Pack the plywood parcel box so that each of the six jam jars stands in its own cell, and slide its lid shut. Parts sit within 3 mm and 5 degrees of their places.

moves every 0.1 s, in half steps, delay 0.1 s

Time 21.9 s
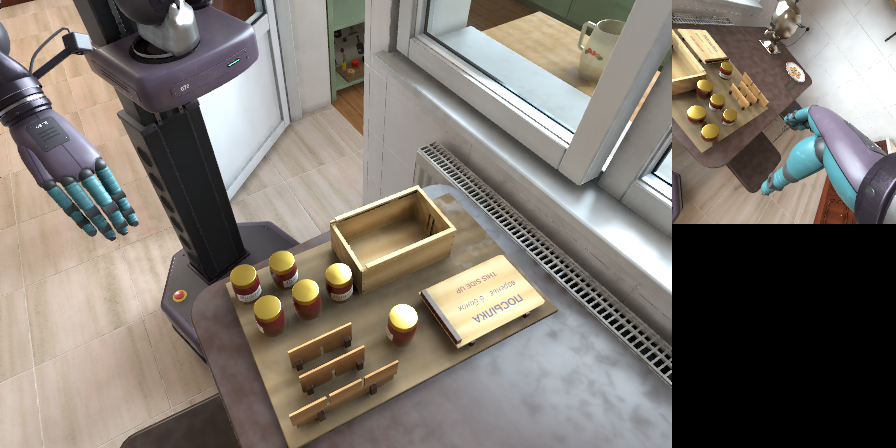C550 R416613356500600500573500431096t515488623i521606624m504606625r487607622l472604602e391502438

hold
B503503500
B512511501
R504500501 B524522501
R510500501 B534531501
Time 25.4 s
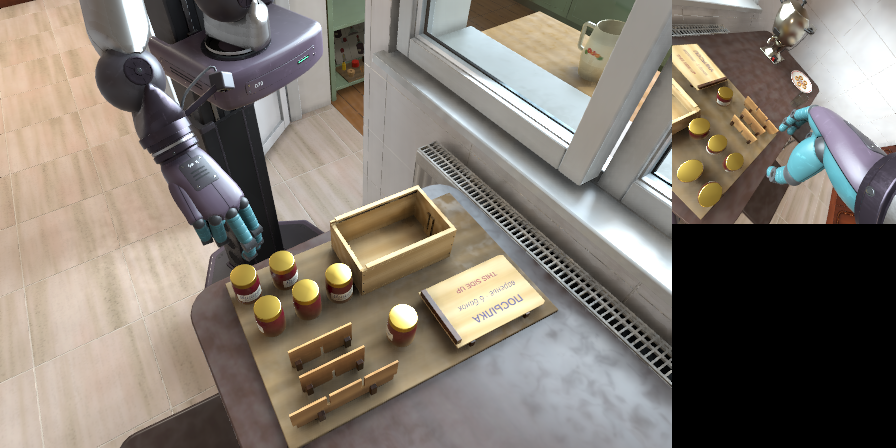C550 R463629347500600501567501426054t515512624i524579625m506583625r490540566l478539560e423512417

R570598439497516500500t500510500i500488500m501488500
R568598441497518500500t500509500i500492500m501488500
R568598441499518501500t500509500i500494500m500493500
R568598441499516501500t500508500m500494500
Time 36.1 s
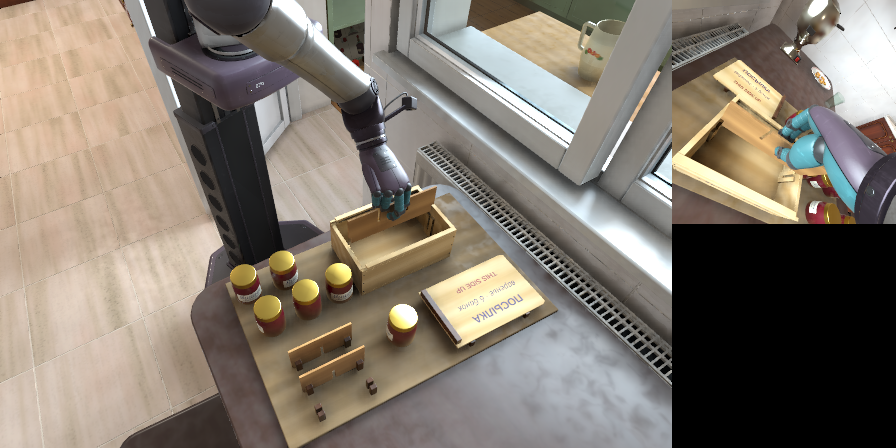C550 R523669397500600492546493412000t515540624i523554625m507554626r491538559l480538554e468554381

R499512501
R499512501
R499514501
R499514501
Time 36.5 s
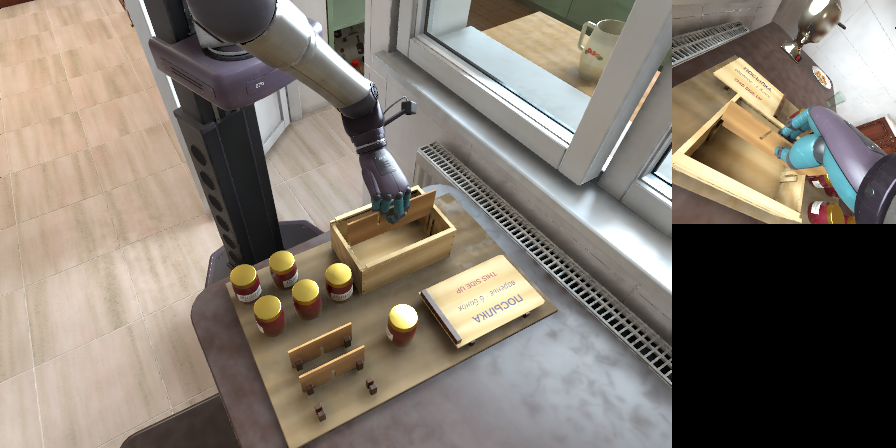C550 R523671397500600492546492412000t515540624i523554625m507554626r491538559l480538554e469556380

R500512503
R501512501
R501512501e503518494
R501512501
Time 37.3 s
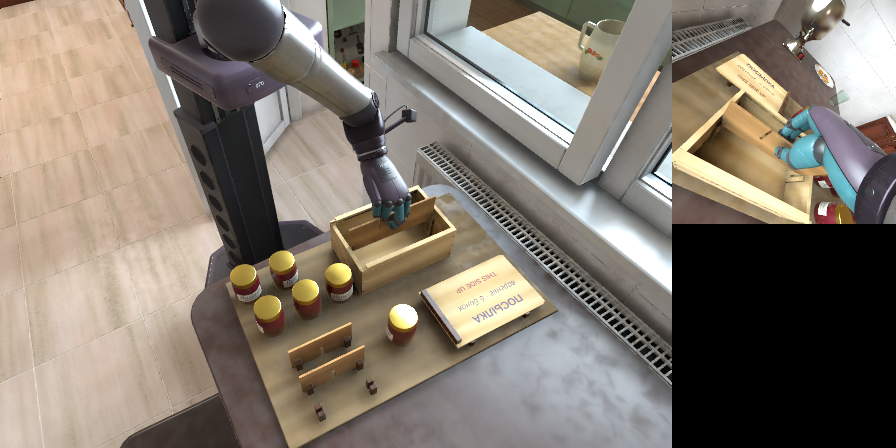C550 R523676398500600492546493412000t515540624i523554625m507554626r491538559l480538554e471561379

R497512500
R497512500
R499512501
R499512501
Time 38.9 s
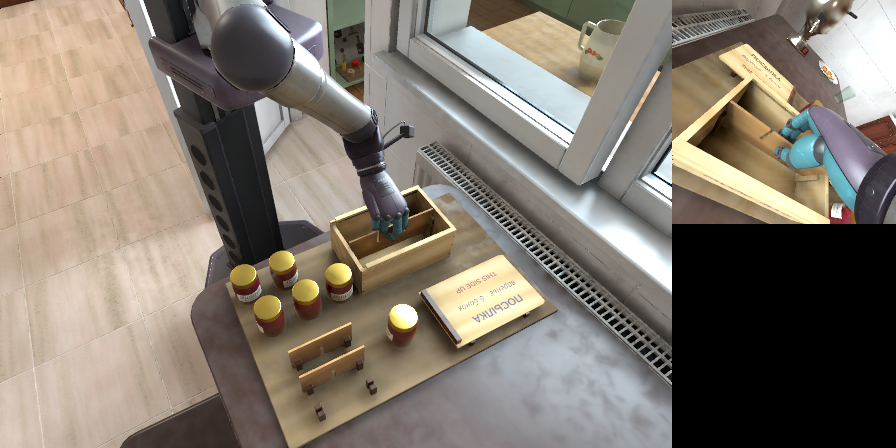C550 R523685397500600492546493412000t515540624i523554625m507554626r491538559l480538554e473570377

R499514501
R499512501
R497512500
R497512500
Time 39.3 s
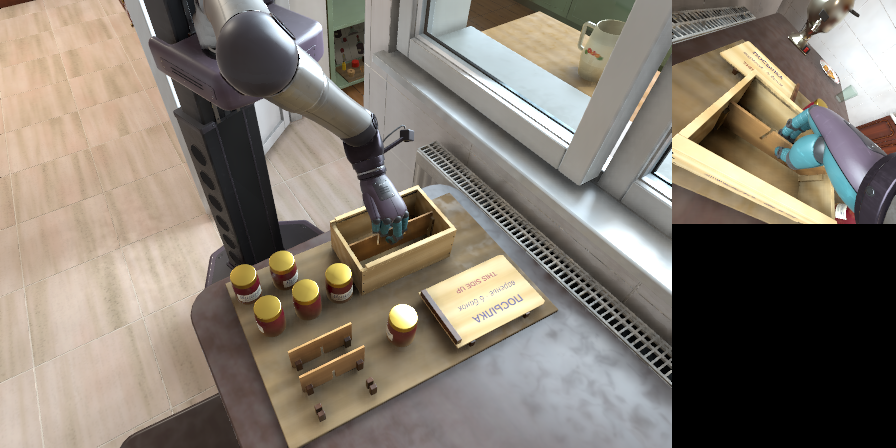C550 R523688397500600492546492412000t515540624i523554625m507554626r491538559l480538554e474573377

hold
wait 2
Rt501509497i499496499m499496498l499500500
Rt499500500i500499500m500499500l500500501
Rt500498500i500502500m500502500l501500500
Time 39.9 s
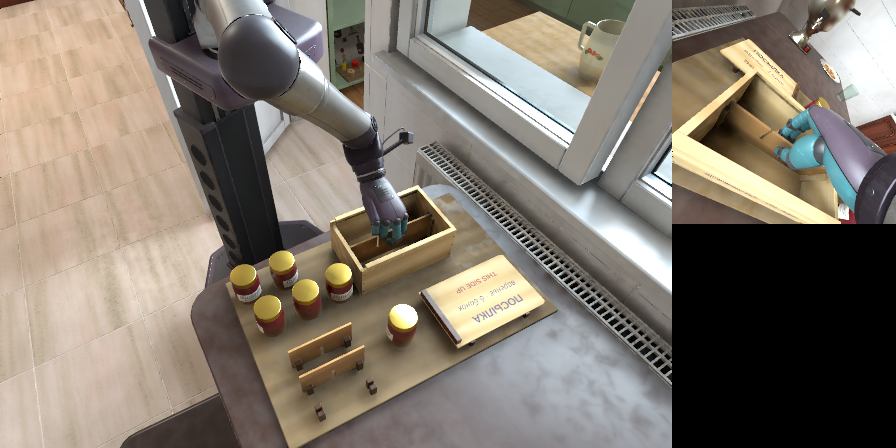C550 R523689397500600492546492412000t515540624i523555626m507554626r491538559l479538554e474573377

Rt500496500i500504500m500504500l501500500
Rt500492500i500509500m500511499r500500502l500500501
R499500501t500492500i500509500m500509499l500500503
Rt500495500i500504500m500505499r500501505
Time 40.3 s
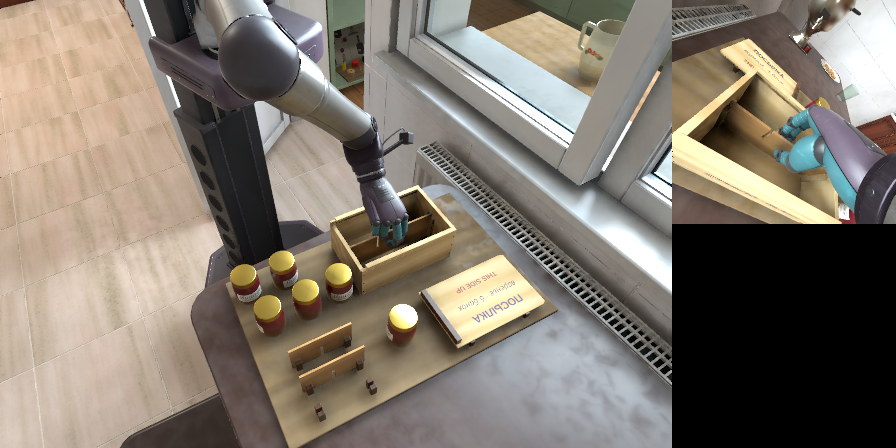C550 R523689397500600492546493412015t515532625i523562625m507563625r491537560l479538555e474573377

Rr500501503
R499488501m499499500l500500501
R499468501r500501501l500500501
R499444501
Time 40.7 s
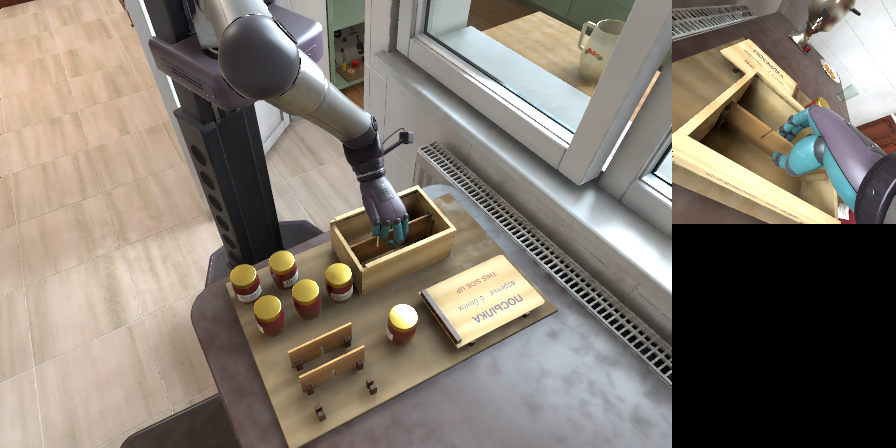C550 R523687397500600492546492412017t515531625i523563625m506563625r491538563l479538557e474572377

R499424501l500501501e479430507
R490418485r499501501e458420506
R477426458501500499500l500501501
R461448429503500500500r500501501
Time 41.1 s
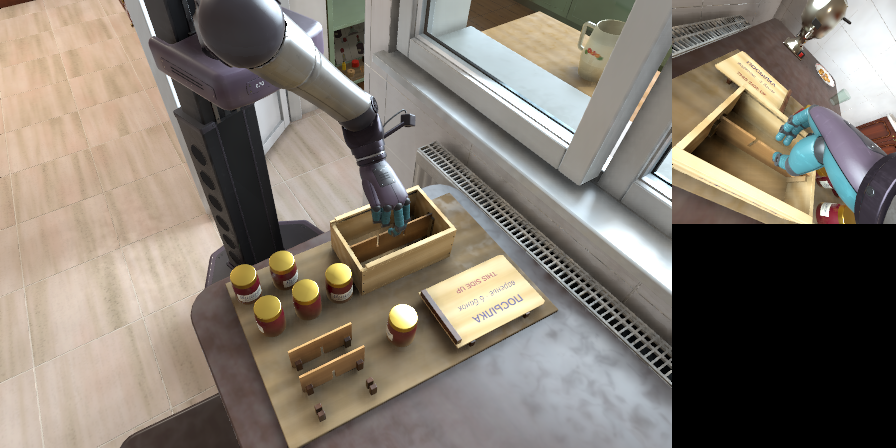C550 R522674395501600492546492412017t515531625i523563625m506563625r490540565l479539559e467559379

R448472405504502501500r500501501l500500501e404438504
R439492391506502500500
R436502385506502500500r500500501
R436504382
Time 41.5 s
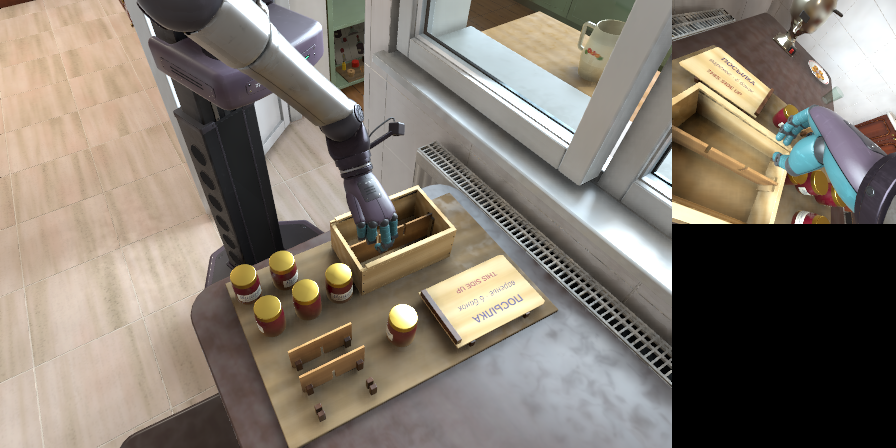C550 R512671377500600495545495411017t515531625i523563625m506563625r490540566l478539560e451550380

R434504384503502500500e424478510
R434504384503502500500e432486510
R434504384506502500500e441490509
R437506386
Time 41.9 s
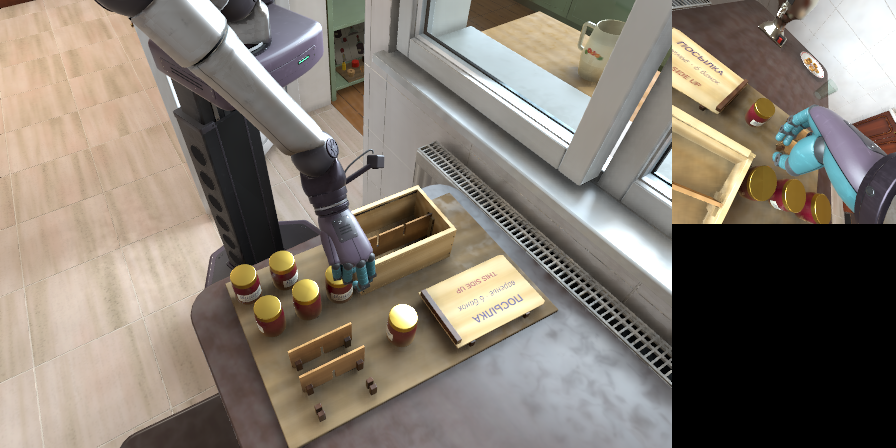C550 R501672357500600497544498410017t515531625i523563625m506563625r490540566l478539560e439546382

R442512391503502500500
R453524413503502500500
R469534445
R484534473
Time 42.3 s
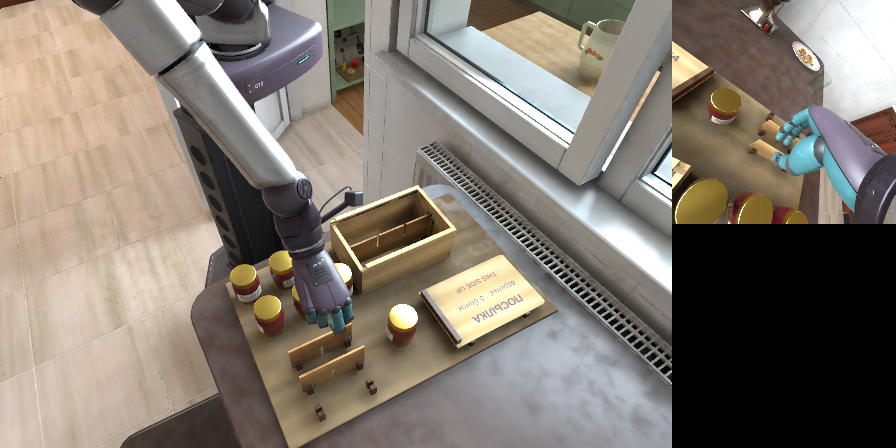C550 R492676341500600500544500410017t515531625i523563625m506563625r490540566l478539560e435549381

hold
hold
hold
hold
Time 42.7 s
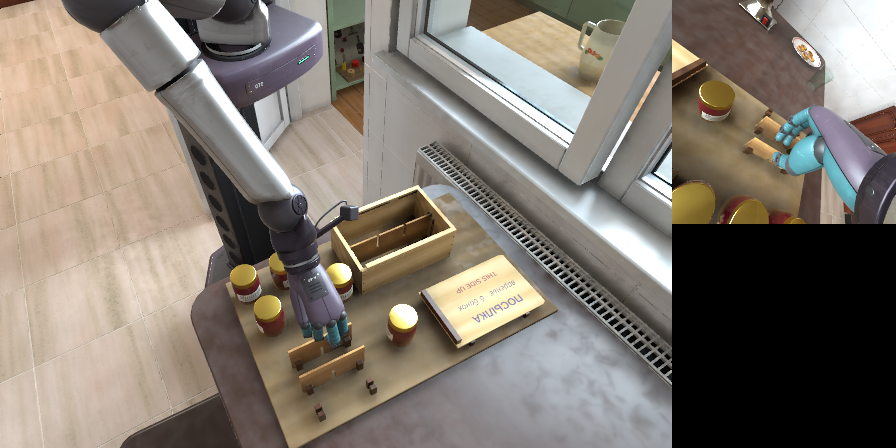C550 R492679340500600500543500410017t515531625i523563625m506563625r490540566l478539560e434552380

R500500503
hold
R500508503
R499524501
R499538501500498500500
R499546501e490550485
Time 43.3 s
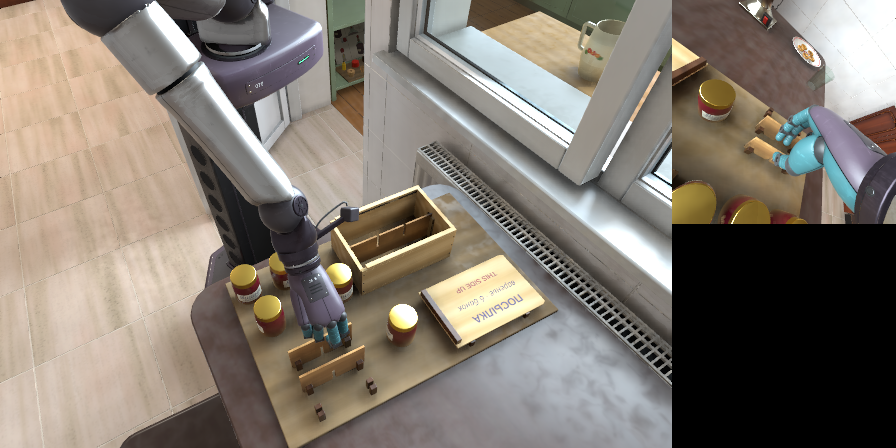C550 R492681340500600500543500410017t515531625i523563625m506563625r490540566l478539560e434553379

R500536503e490544487
R500522503
hold
hold
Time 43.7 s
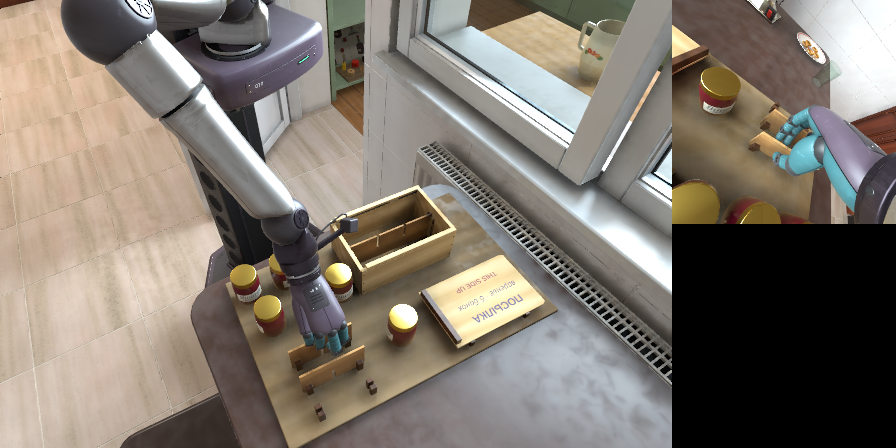C550 R492688340500600500544500410017t515531625i523563625m506563625r490540566l478539560e433561377

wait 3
R500498503
hold
hold
R500498503t500505500i501495500m500495500
hold
Rt500505500i500495500m500495500
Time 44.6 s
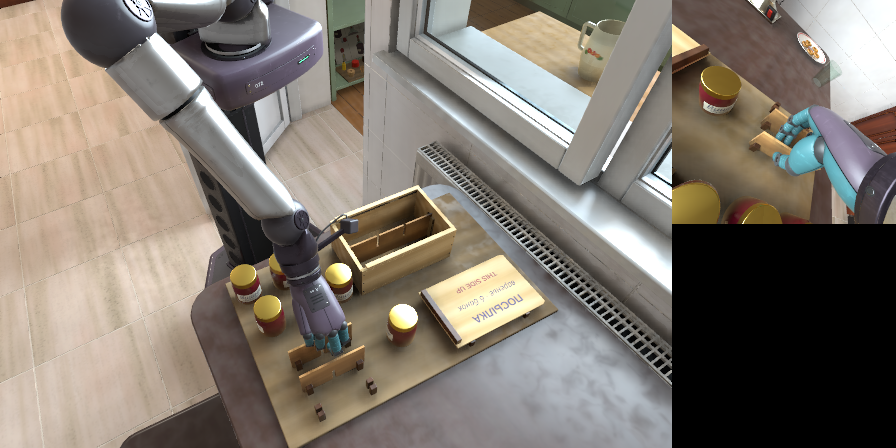C550 R492688340500600500544500410013t515533625i524561626m506561625r490540566l478539560e433561377

Rt500505500i500495500m500495500
Rt500505500i500495500m500495500
Rt500505500i500494500m500495500
Rt500502500i500495500m500495500
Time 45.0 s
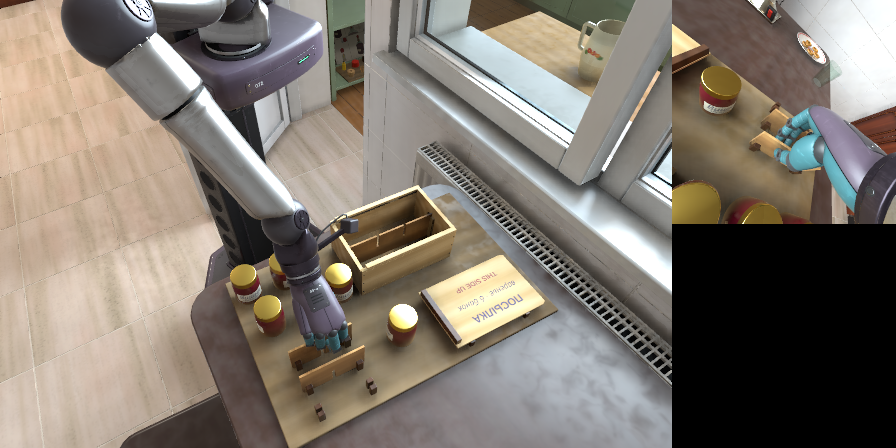C550 R492688340500600500544500410003t515538625i524556626m506556626r490540566l478539560e433561377

Rt501507497i499497498m500498498r500500499
Rt501514495i498495497m500496497r500500497l501501498
Rt502520492i497493496m499494496
Rt502517493m499493496r500500497l501501497
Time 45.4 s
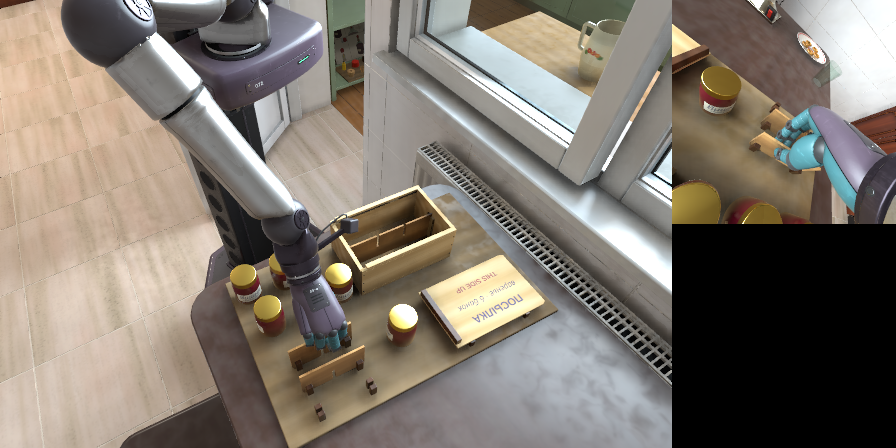C550 R492688340500600500544500410000t515539624i524554625m506554625r490540564l479539559e433561377

Ri498491497m499492496r500500497
Rt502516494r500500497l500500498
Rr500500497l500500498
hold
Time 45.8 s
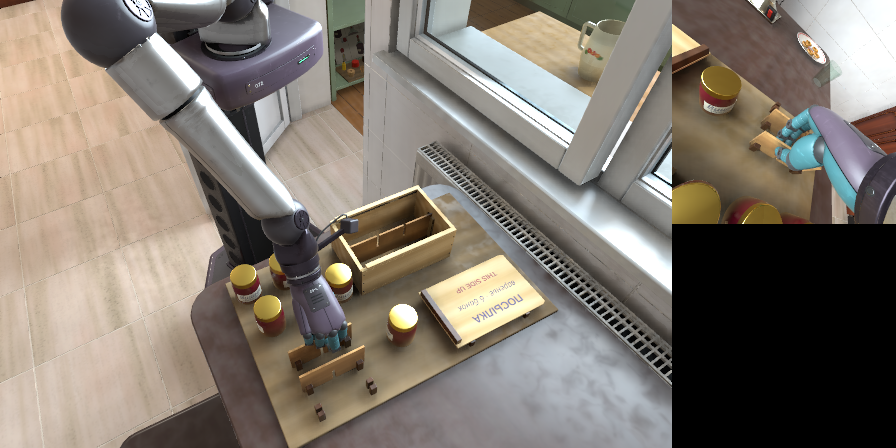C550 R492688340500600500544500410000t515540624i524554626m506554625r490540561l479540556e433561377

Rr500501497l500501498
Rr500498499l502498500
hold
Rl501498500
hold
hold
Rl501500500
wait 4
R500478503
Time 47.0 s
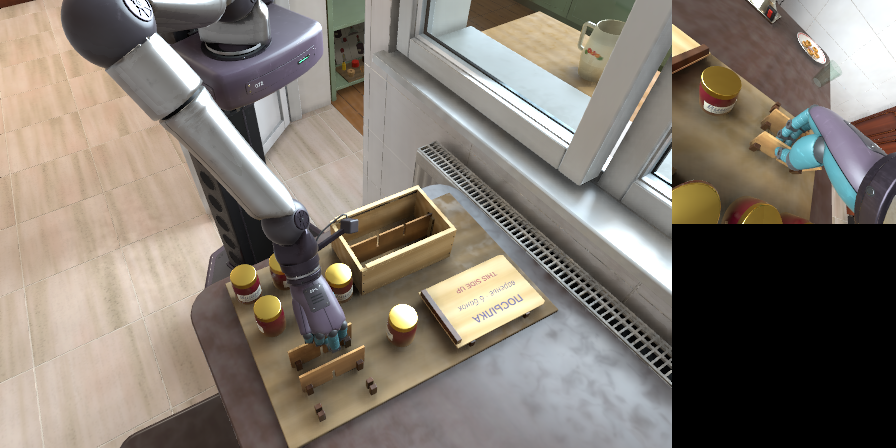C550 R492688340500600500544500410000t515540624i524554626m506554625r491538559l480538554e433561377

R500454503
R500428503
R499410504
R500392506500504500500
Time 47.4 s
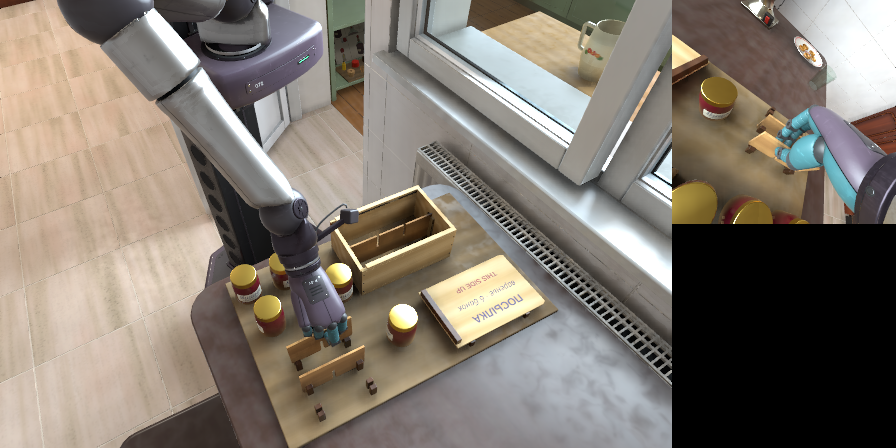C550 R492678340500600500544500410000t515540624i524554626m506554625r491538559l480538554e434550380

R506384511500508500500e533386557
R519410527500520500500e549410550
R530446543500532500500e563442533
R538478553500542500500e571472516
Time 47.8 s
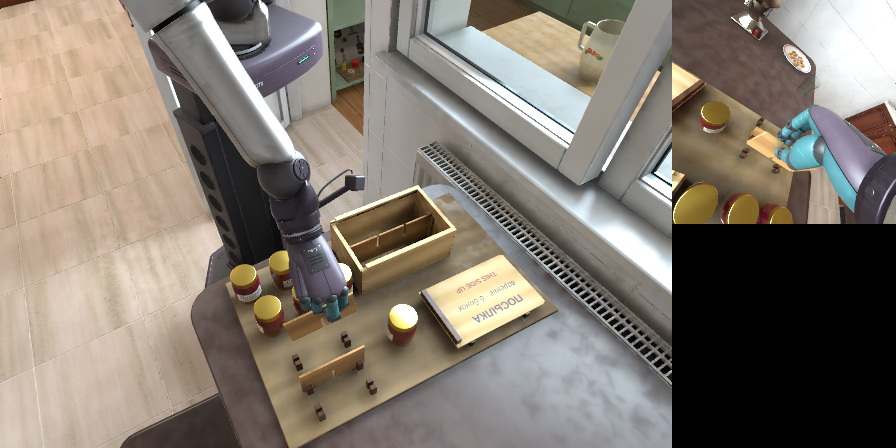C550 R494662344501600499535499406000t515540624i524554626m506554625r491538559l480538554e441534389

R539492557499544501500e574488507
R541498559499544501500e572498503
R539500560499546501500e572504503
R539500560499546501500e572510503
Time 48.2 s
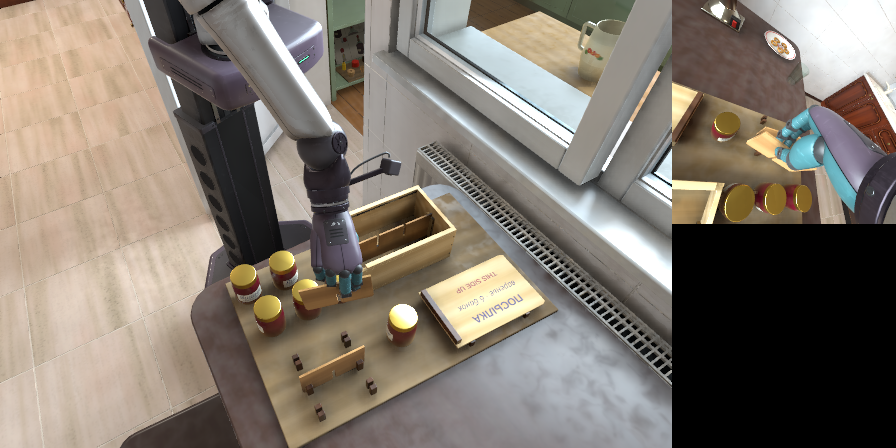C550 R502661353500600499509499400000t515540624i524554626m506554625r491538559l480538554e453533389

R541500559499546501500e569512503
R541500559499544501500e568516502
R539500557499544501500
R539500557499544501500
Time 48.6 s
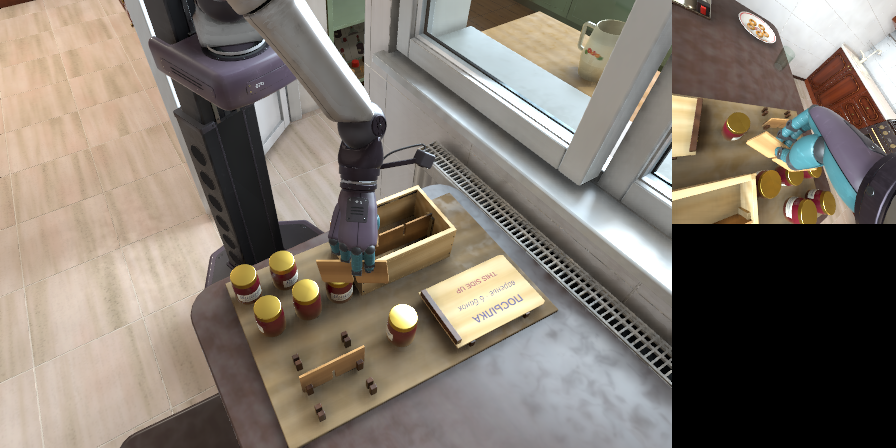C550 R509661363499600498481498402000t515540624i524554626m506554625r491538559l480538554e465535390

R539500557499546501500
R541500559499546501500
R541500559500546500500
R541500559500544500500
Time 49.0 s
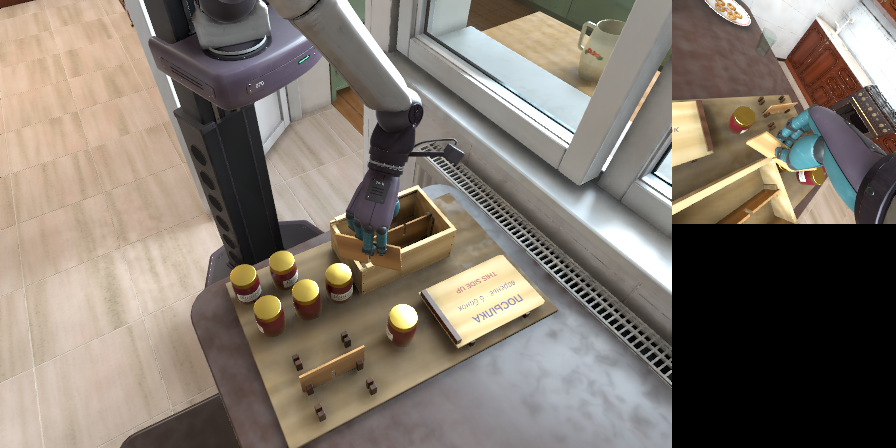C550 R516661373498600497455497411000t515540624i524554626m506554625r491538559l480538554e476539391

R538500559500544500500
R539500557499544501500
R539500557499546501500
R539500557499546501500
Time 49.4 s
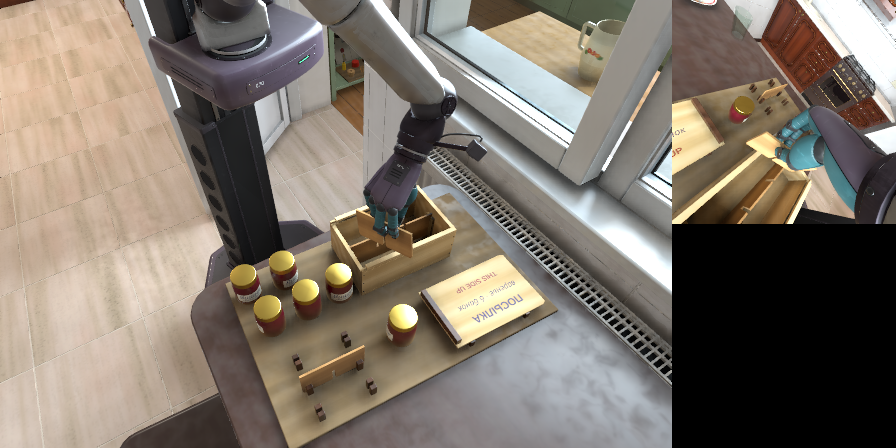C550 R523661382497600497433496426000t515540624i524554626m506554625r491538559l480538554e486544392

R539500557500544500500
R538500556500544500500
R535500553500540500500
R528500543500534500500e530530507
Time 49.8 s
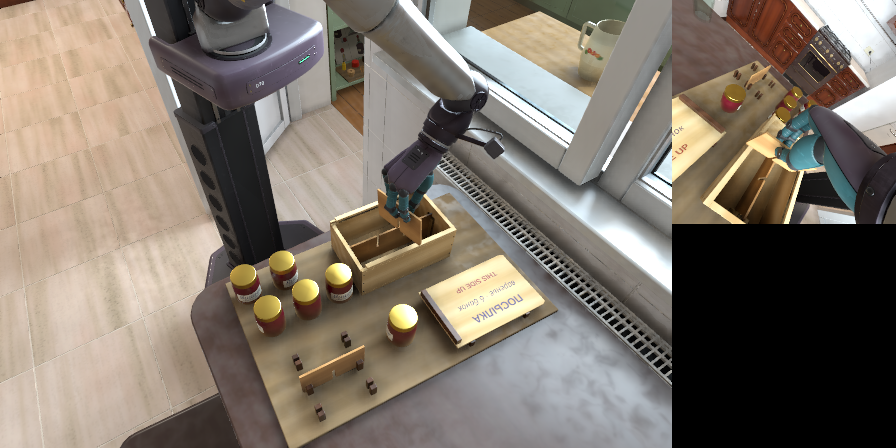C550 R530662392496600497416495446000t515540624i524554626m506554625r491538559l480538554e494549395

R522500532500524500500
R512500517500514500500
hold
R499498501
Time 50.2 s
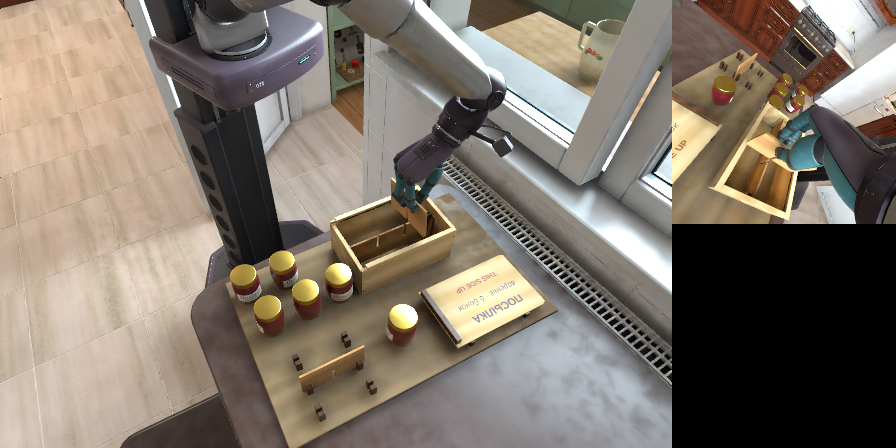C550 R533662396496600498410495456000t515540624i524554626m506554625r491538559l480538554e497552395

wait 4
R496500499
hold
hold
hold
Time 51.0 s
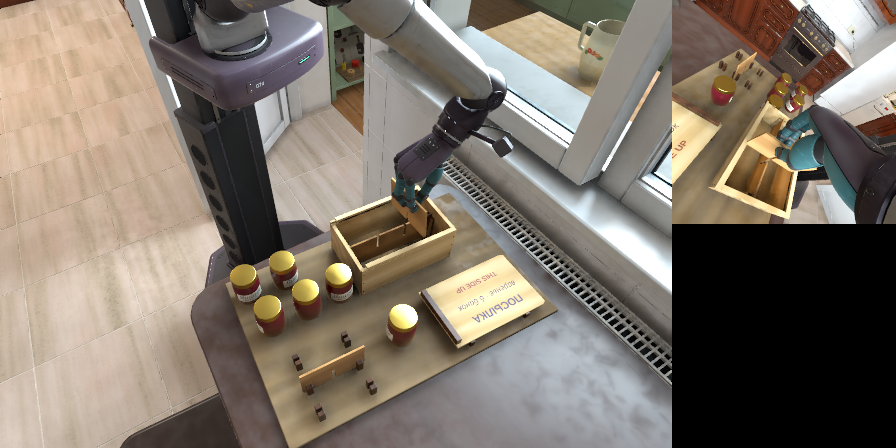C550 R533662396496600498410495456000t515540624i524554626m506554625r491538559l480538554e497552395

R499498499507502504500
R499500499513502507500
R500500500516502510500
R500500500516502510500
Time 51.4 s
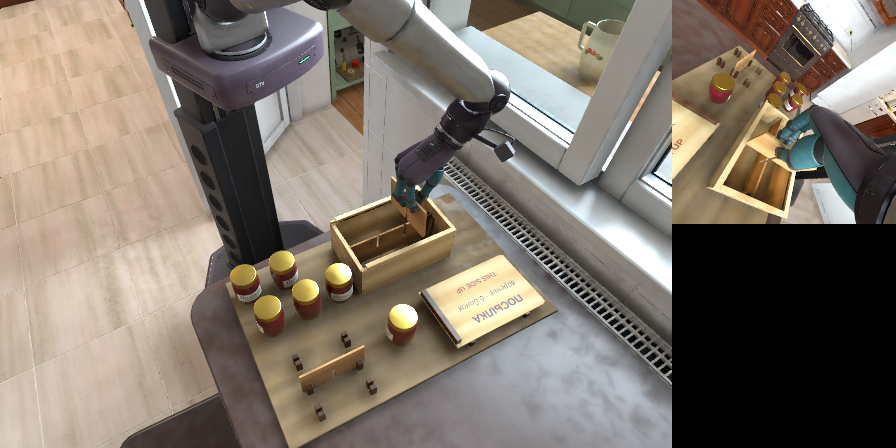C550 R533662396492600504410495456000t515540624i524554626m506554625r491538559l480538554e496554394

hold
R497500500504500504500
hold
hold
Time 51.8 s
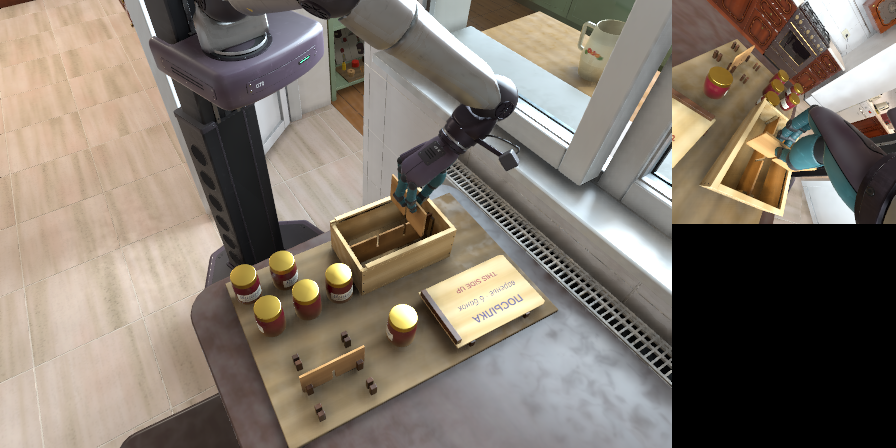C550 R533662396489599508410494456000t515540624i524554626m506554625r491538559l480538554e497555394

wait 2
R499502499
R499506499
R500512500
R499514501
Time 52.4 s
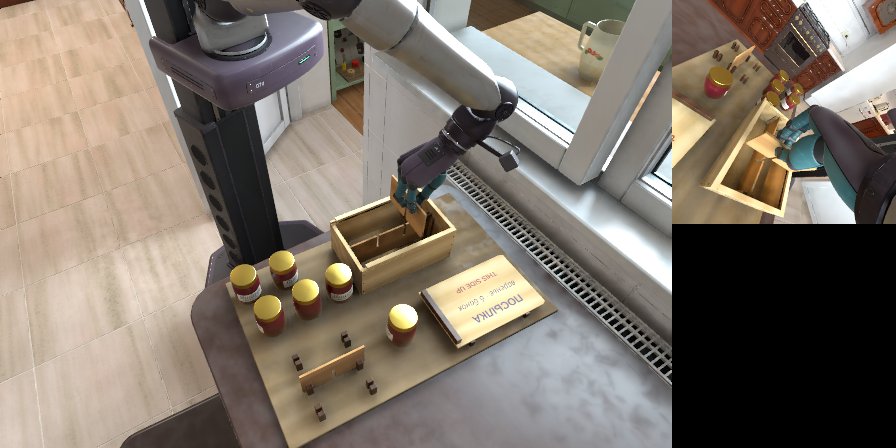C550 R533663396489599508410494456000t515540624i524554626m506554625r491538559l480538554e497556394

R497514500
R497512500
R497512500
R497512500
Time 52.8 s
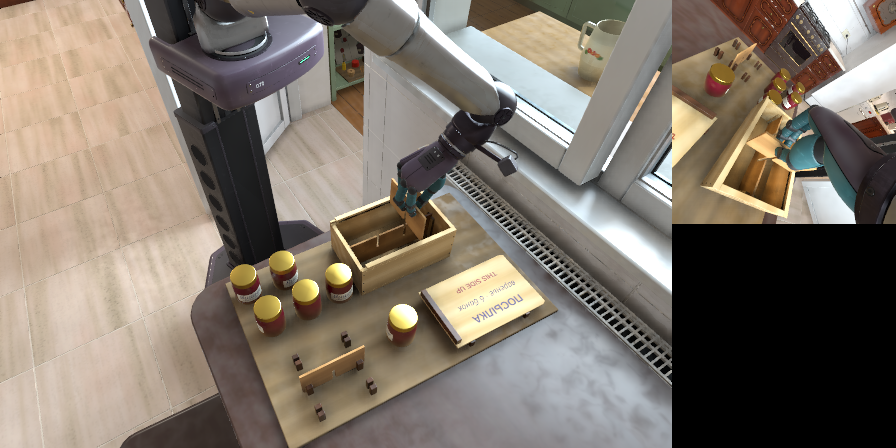C550 R533666396489599508410494456000t515540624i524554626m506554625r491538559l480538554e498558393

R497512500
R497512500
R497514500
R497514500
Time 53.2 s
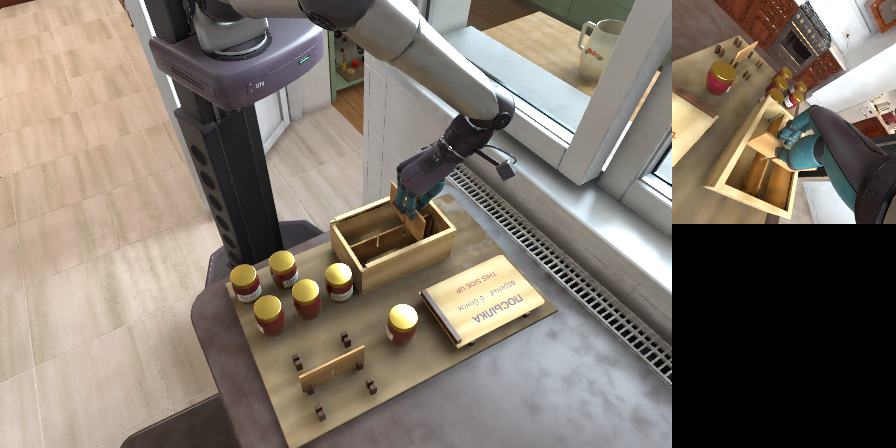C550 R533668396489599508410494456000t515540624i524554626m506554625r491538559l480538554e499560393

R499514499
R499512501
R499512501
R499512501
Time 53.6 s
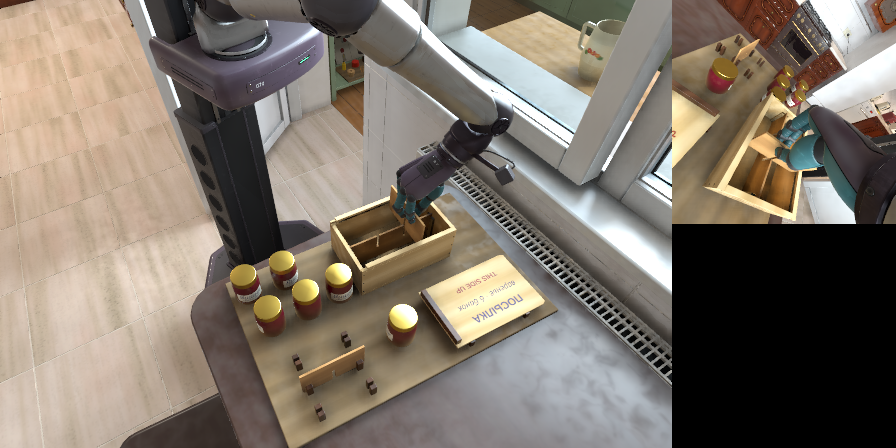C550 R533670396489599508410494456000t515540624i524554626m506554625r491538559l480538554e499561393

R497514500
R497514500
R497512500
R497512500
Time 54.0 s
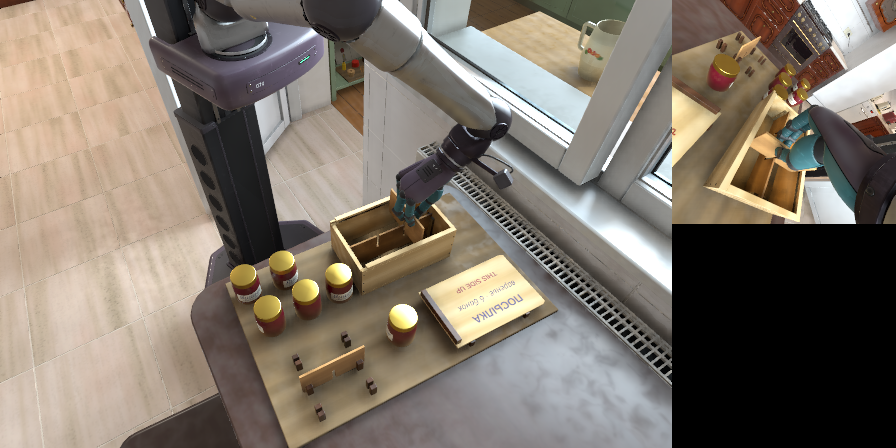C550 R533673396489599508410494456000t515540624i524554626m506554625r491538559l480538554e500563393

R497512500
R497514500
R499514501
R499512501
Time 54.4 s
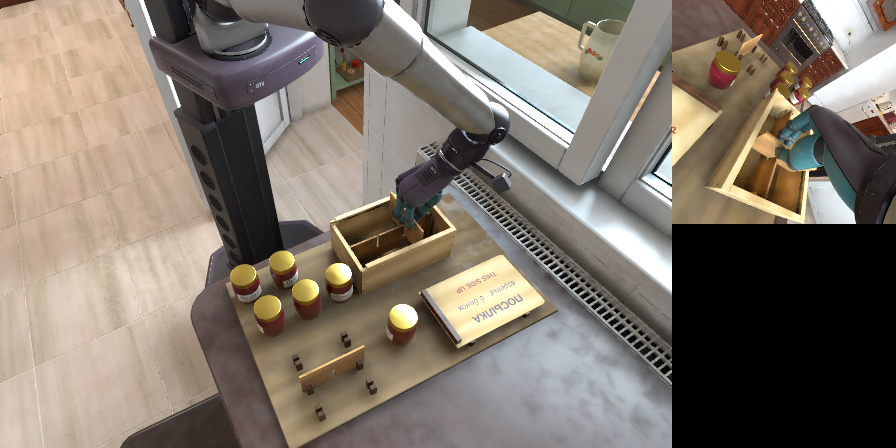C550 R533676396489599508410494456000t515540624i524554626m506554625r491538559l480538554e501565393

R499512499
R497512500
R497514500
R497514500
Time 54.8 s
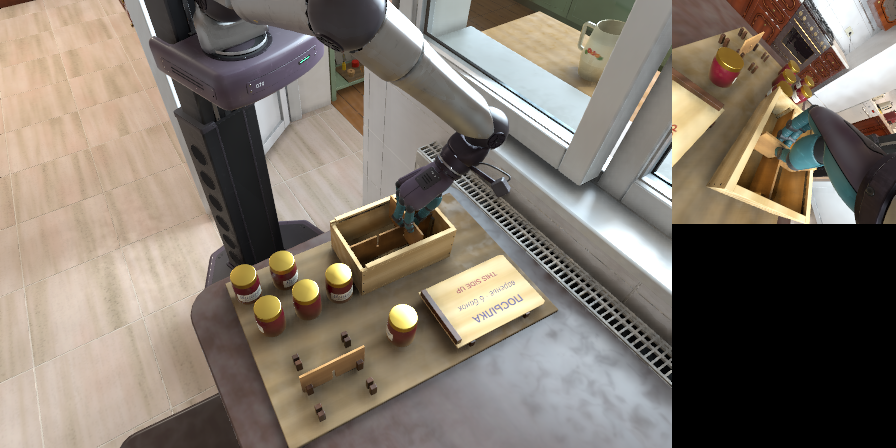C550 R533678396489599508410494456000t515540624i524554626m506554625r491538559l480538554e501566393

R497514500
R497512500
R497512500
R497512500
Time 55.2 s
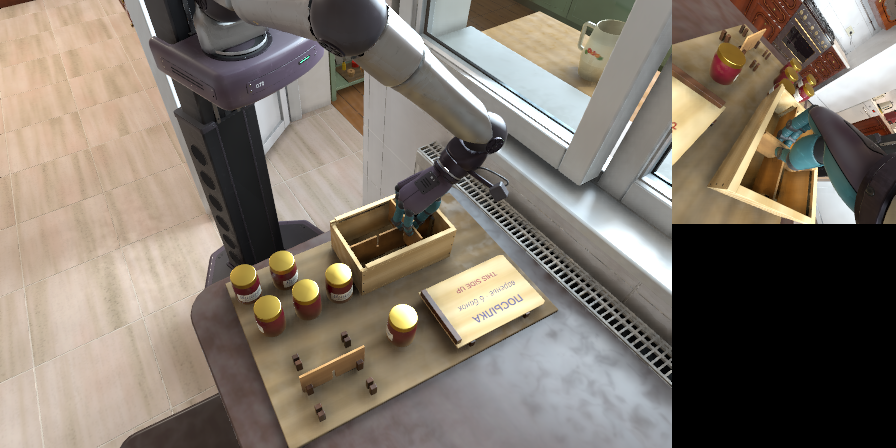C550 R533680396489599508410494456000t515540624i524554626m506554625r491538559l480538554e502569393

R499514501
R499514501
R499512501
R499512499
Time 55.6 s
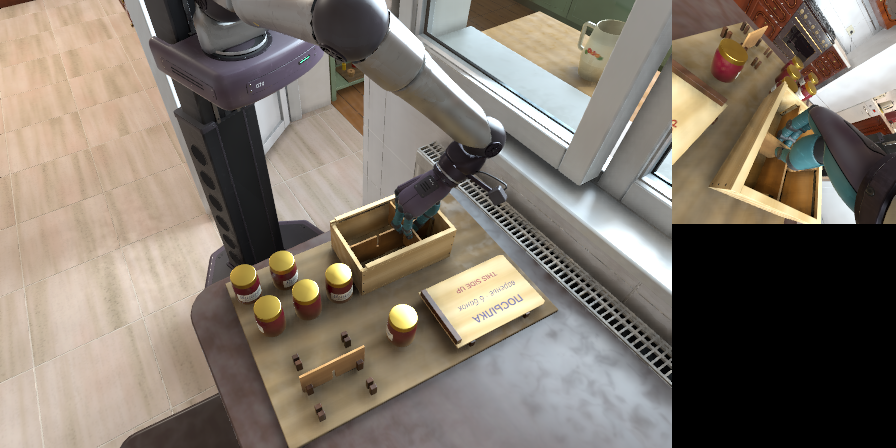C550 R533683396489599508410494456000t515540624i524554626m506554625r491538559l480538554e503571393

R499512499
R497512500
R497508500
hold
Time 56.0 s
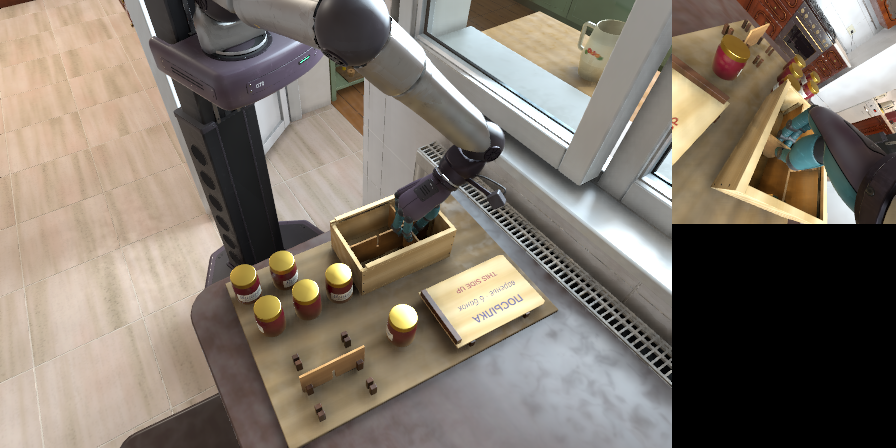C550 R533685396489599508410494456000t515540624i524554626m506554625r491538559l480538554e503572393

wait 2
Rt501508497i499496498m500496498l500500501
Rt501500500i500499500m500499500l500500501
Rt500498500i500502500m500502500l501500500
Rt500496500i500504500m500505500l500500499
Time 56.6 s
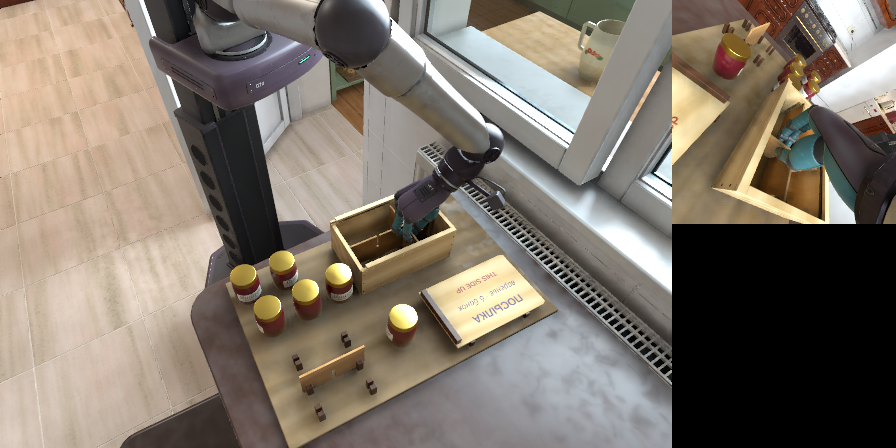C550 R533686396489599508410494456001t515538624i524554626m506554625r491538559l479538555e503572393

Rt500493500i500511500m500509500r500500502l500500501
Rt500492500i500509500r500501503
Rt500495500i500505500m500504500r500500503l500501504
Rr499502505
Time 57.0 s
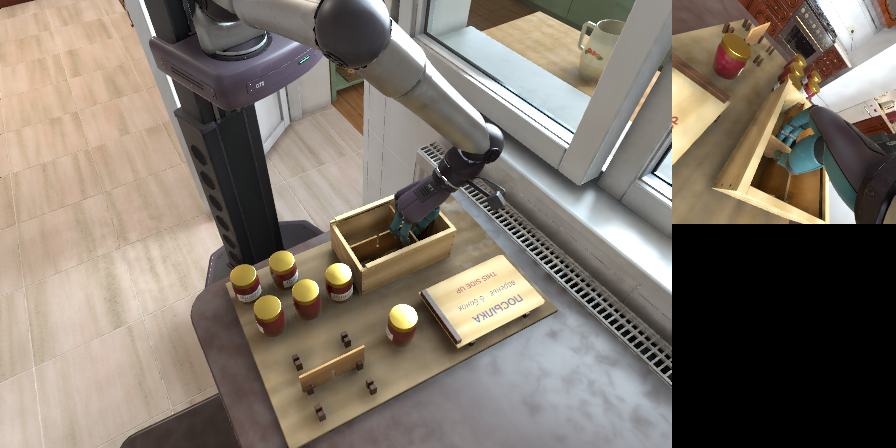C550 R533686396489599508410494456017t515531624i524564626m506563625r491538561l479538555e503572393

R499488501l500501503
R499466501m501500500
R497440497500498500500l500500501
R494416494500496500500l500500501
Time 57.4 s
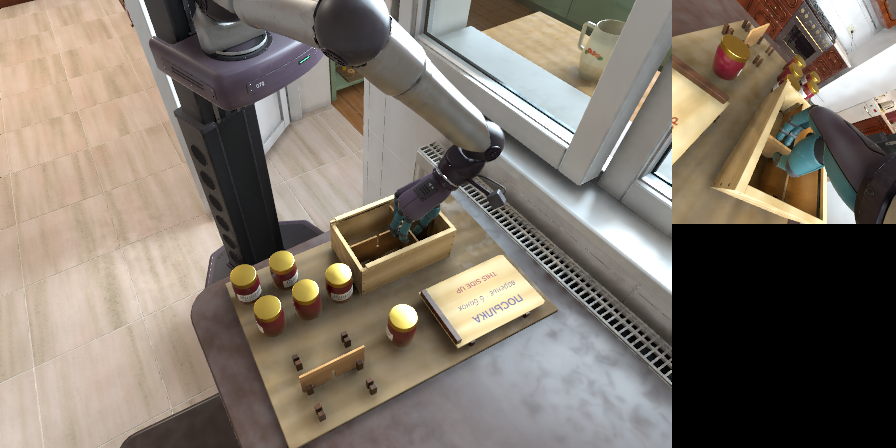C550 R533683396489599508410494456018t515530624i524563626m506563625r490540565l479539559e502569393

R486420480501486499500r500500501
R477444461500474497500
R467474443501462496500
R464492434501456496500
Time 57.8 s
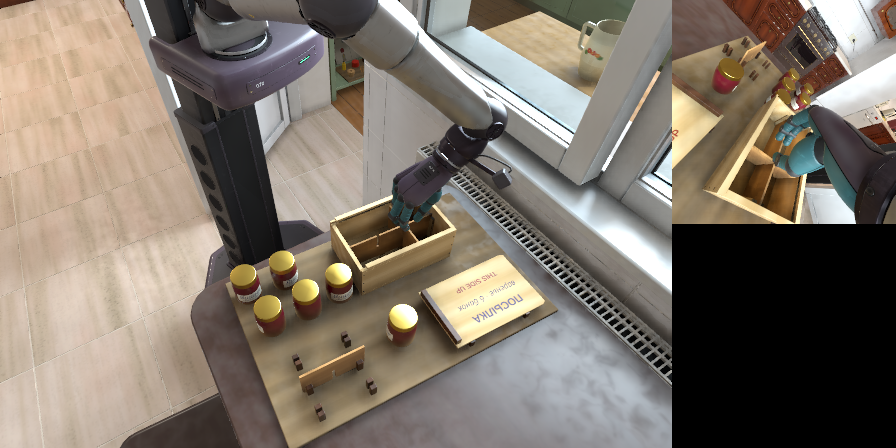C550 R531671392490599507415495447018t515530624i524563626m507563625r490540566l478539560e496558392

R461500431501454496500
R462502433500454497500
R461502434499454496500
R461500431499454496500
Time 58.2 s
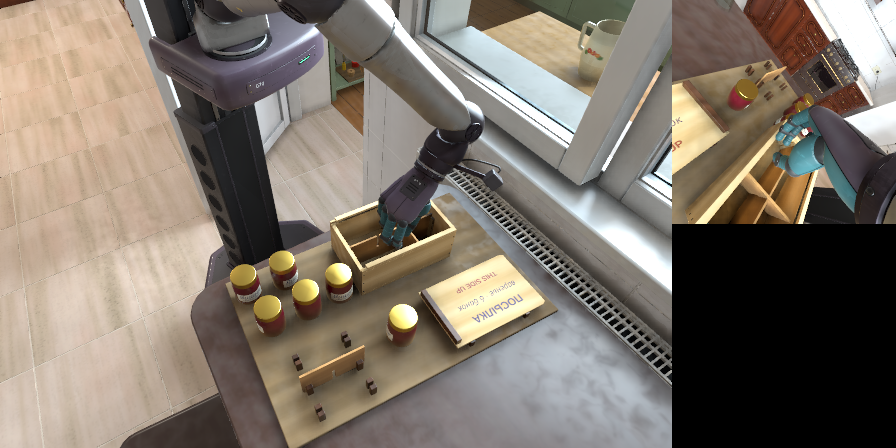C550 R525671380490599505432497426018t515530624i524563626m507563625r490540566l478539560e488553389

R461500434500454494500
R461500431501454496500
R461502434501452496500e439478483
R461502431500452494500
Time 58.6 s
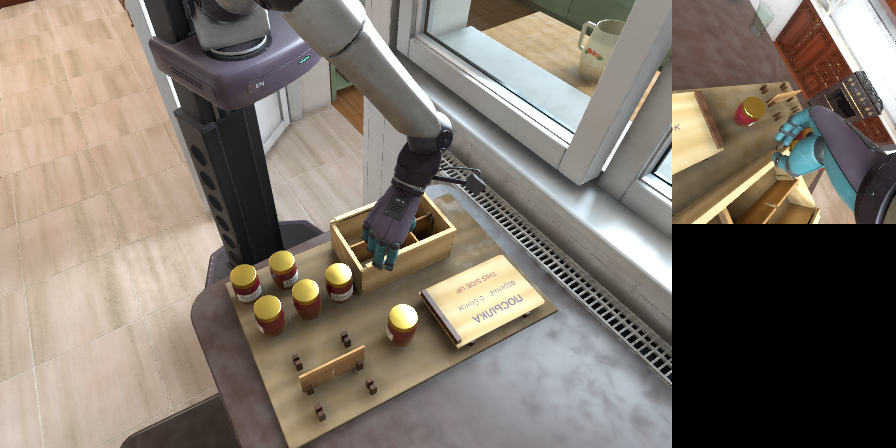C550 R518671368492600503455499411018t515530624i524563626m507563625r490540566l478539560e479548387

R462502433500454494500
R461502434500454494500
R461500434500454494500
R461502434500454494500
